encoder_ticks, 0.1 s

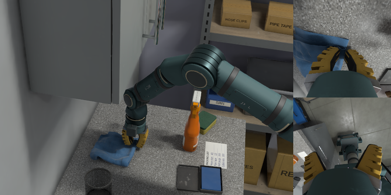R joints -43 37 -9 104 -14 52 44, 459 75 248, 0 0 -100, 0 -100 0, 87. L joints 86 42 17 81 -26 41 -55, 204 734 23, 0 0 -100, 5 -100 0, 13. Torso joints 185. Camera -905 384 1058, 78 22 -59, 31 -95 5
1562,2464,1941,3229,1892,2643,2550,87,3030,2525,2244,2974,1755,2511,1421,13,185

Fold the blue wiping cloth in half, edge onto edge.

1562,2464,1941,3229,1892,2643,2550,87,3030,2525,2244,2975,1755,2511,1421,6,185
